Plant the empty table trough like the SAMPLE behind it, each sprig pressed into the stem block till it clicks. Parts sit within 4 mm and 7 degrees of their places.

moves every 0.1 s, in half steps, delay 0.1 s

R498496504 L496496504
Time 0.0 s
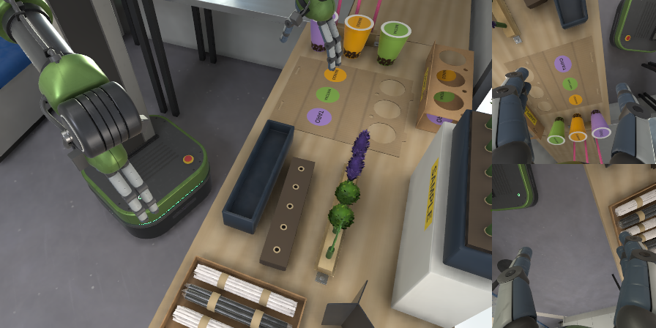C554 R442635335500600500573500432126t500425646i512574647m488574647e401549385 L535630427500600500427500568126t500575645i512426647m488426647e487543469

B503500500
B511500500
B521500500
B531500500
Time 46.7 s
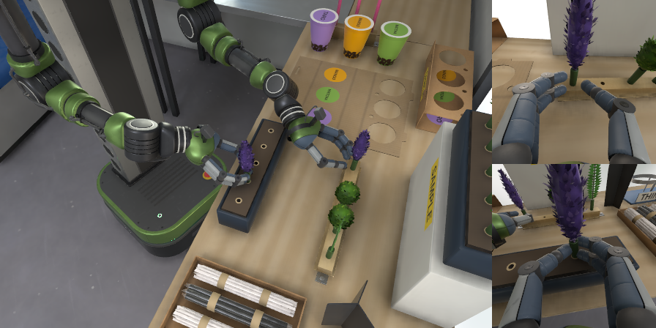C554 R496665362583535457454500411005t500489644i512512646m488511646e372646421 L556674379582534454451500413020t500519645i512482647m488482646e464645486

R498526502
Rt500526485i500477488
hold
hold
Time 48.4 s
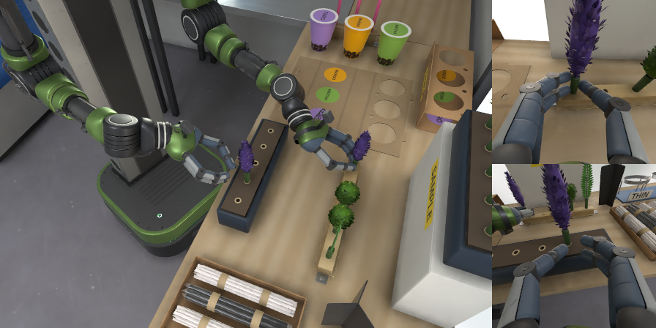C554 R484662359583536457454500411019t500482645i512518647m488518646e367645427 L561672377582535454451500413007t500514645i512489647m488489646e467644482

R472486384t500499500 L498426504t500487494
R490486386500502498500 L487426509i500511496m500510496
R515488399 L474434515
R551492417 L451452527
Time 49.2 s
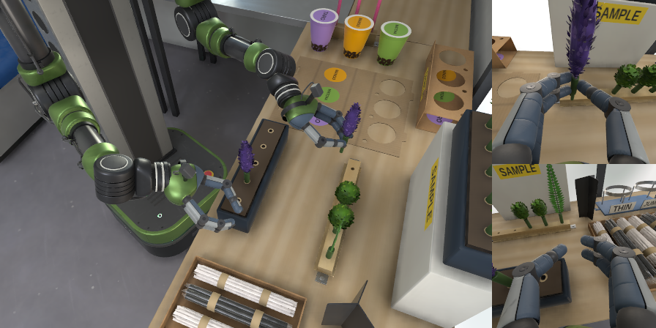C554 R497661331582535455452500412021t500481645i512518647m488518646e387646407 L545657383582535456453500412005t500512644i512490646m488490646e457646493

R630540488 L365490523500490500500
R630548490500502498500 L362496515500490502500
R626550486 L364498511500490502500
R615546478 L376502511500490502500
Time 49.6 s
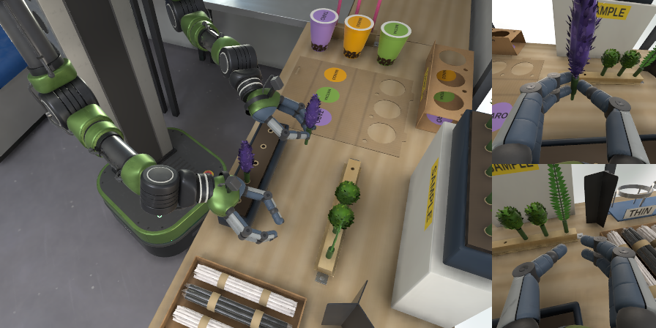C554 R518668328582534454451500413021t500481645i512518647m488518646e400642397 L523656386585536461458500409005t500512644i512490646m488490646e451646504

R600538473 L392506510
R575528472 L417506509
R551520477 L439506507
R528510487 L463504506
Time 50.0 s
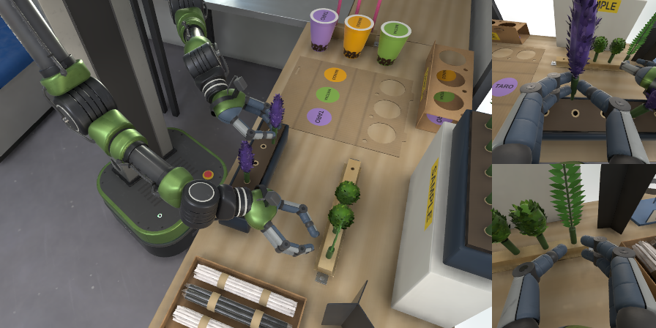C554 R531673324582534454451500413021t500481645i512518647m488518646e413635388 L510657387586536463460500408005t500512644i512490646m488490646e451646509

R513504495
hold
hold
hold
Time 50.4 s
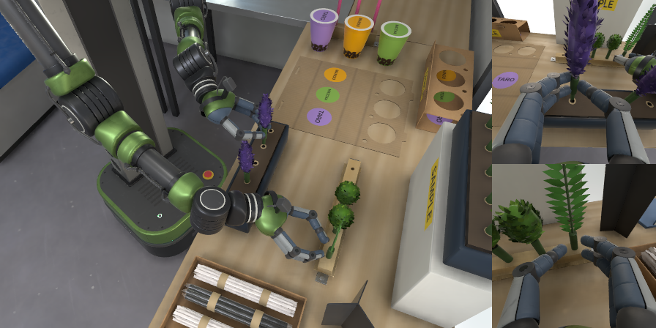C554 R534674323582534454451500413021t500481645i512518647m488518646e415634387 L506657388586536463460500408006t500512644i512489647m488489646e452646510

L496506500
L496510500
L496514500
L500512500
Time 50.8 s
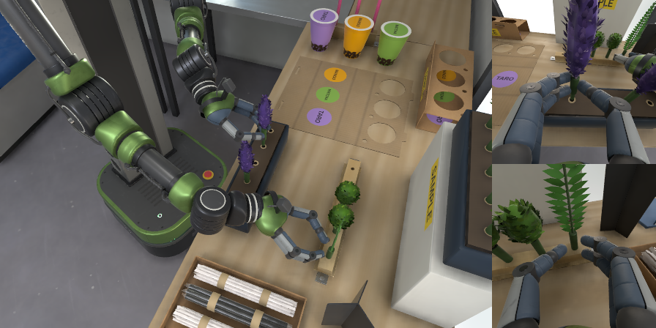C554 R534674323582534454451500413021t500481645i512518647m488518646e415634387 L506659388586536463460500408006t500513644i512489647m488489646e452646510

L500512502
L500510502
L498508502
Lt500489496i500512495
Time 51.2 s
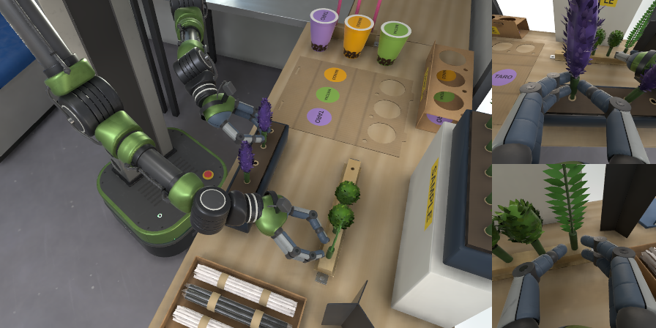C554 R534674323582534454451500413021t500481645i512518647m488518646e415634387 L506661388586536463460500408006t500513644i512489647m488489646e452646510

hold
hold
L498510502t500485493i500514493m500512494
L498520502t500476488i500521489m500519491
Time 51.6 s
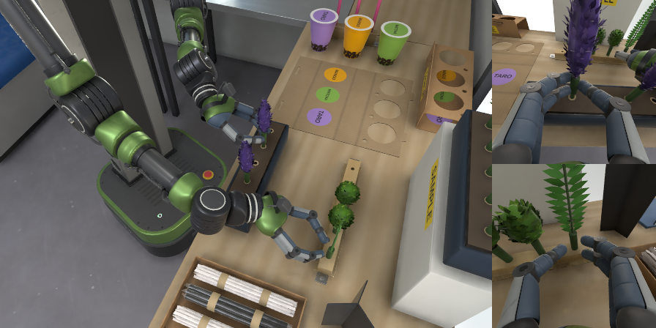C554 R534674323582534454451500413021t500481645i512518647m488518646e415634387 L506661388586536463460500408006t500513645i512489647m488489646e452646510

L500528502t500473485i500523487m500522489
L500528502
L500526502i500524487
L498526502
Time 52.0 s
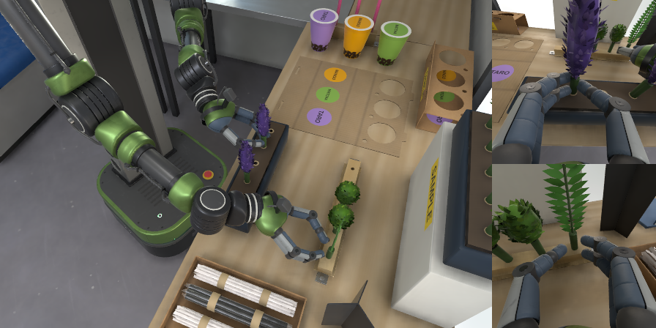C554 R534674323582534454451500413021t500481645i512518647m488518646e415634387 L506665388586536463460500408005t500512644i512489646m488490646e452646510

L498526502
L500526502
Lt500474485i500523488
hold
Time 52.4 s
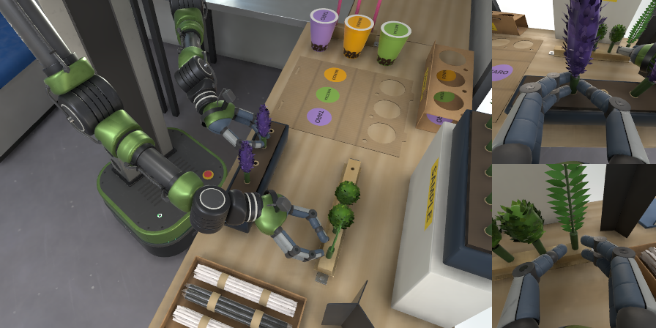C554 R534674323582534454451500413021t500481645i512518647m488518646e415634387 L506665388586535463460499408005t500512644i512489646m488489646e452645510

hold
L500512502t500478488i500520490m500519491
R502500498 L500500502t500484493i500514494m500514495
R509500495 L500496502t500494498i500505498m500505498
R515500492 L498496502t500501500i500499500m500499500
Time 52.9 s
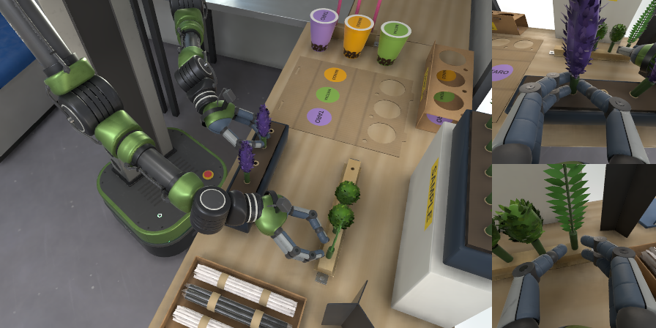C554 R534674323582534454451500413021t500481645i512518647m488518646e415634386 L506665388586536463460500408006t500512644i512488647m488489646e452646510

R521500490 L489494507t500502500i500498500m500498500
R519500490t500503500i500495499m500496500 L479492512t500503500i500498500m500497500
R515498492t500504500 L460484520t500503500i500497500m500497500
R509498495i500495500m500496500 L449476527
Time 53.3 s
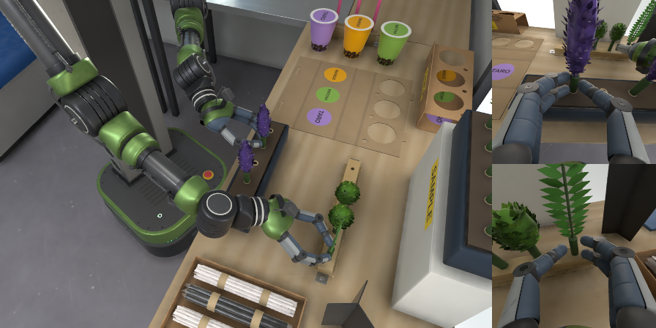C554 R538674321582534454451500413016t500483645i512516646m488516646e419631384 L503664389585537463460500408012t500515644i512486647m488486646e452645511

Rt500504500i500496500m500496500 L455458527500504500500i500496500m500497500
Rt500504500i500496500m500496500 L469436523500508500500t500502501m500497500
Rt500504500i500495500m500496500 L490408517500514500500t500502501
R500496502t500499500i500499500m500495500 L503386512500518500500t500502501
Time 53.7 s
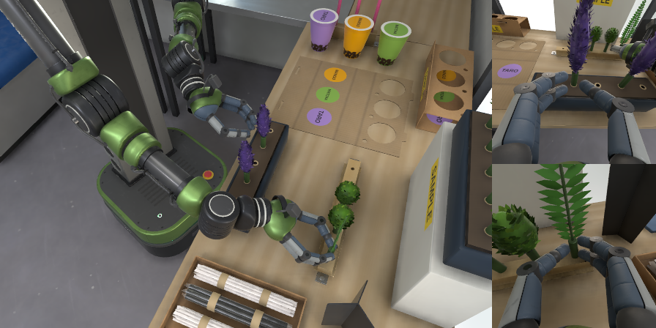C554 R538674321582534454451500413010t500486646i512513647m488513647e420630383 L498655393584537460457500410018t500517645i512482647m488483646e452645516

R500484502t500503499i500497499m500498499 L509366507498522500500t500502500m500499500
R500464502t500509496i500494497m500495497 L510358505500526500500
R500436502498500500500t500514494i500490496m500492496 L512356499500526500500t500501500
R496414504t500514494i500490496m500491496 L515362494500526500500
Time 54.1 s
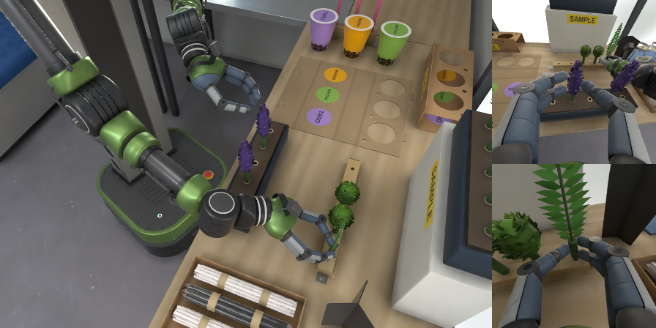C554 R538668321582534454451500413007t500487645i512512647m488512646e419631384 L500631393577537449445500417020t500519645i512482647m488482646e450645515

R483400510m500490496 L526384483500524500500
R468396519i500489496 L543412473500522500500
R451390529500502500500 L567448457500520500500
R439388540500504500500t500512495 L589478443502520500500
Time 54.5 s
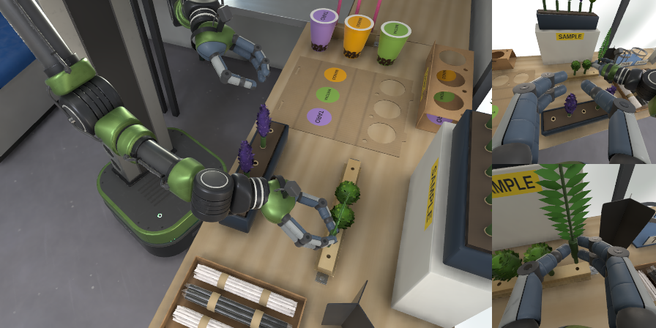C554 R533652324581535453450500413007t500487645i512511647m488512646e413635388 L507618388570538440435500424020t500519645i512482647m488482646e452646502

R432392555500504500500 L606502433502520502500
R428402571500506500500 L615516426504520502500
R428420589 L617530426504518504500
R430436603500506500500 L613544428504514504500
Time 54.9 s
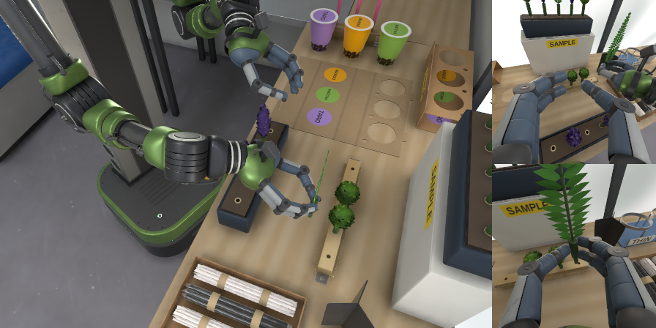C554 R522637335580535451448500415007t500487645i512511647m488512646e404641397 L526621375563540433427500432020t500519645i512482647m488482646e461645486

R433452615 L595566438504512504500
R434462624500506500500 L576590448502510502500
R436468626 L551614461502508502500
R436472626500506500500 L529630473500506500500
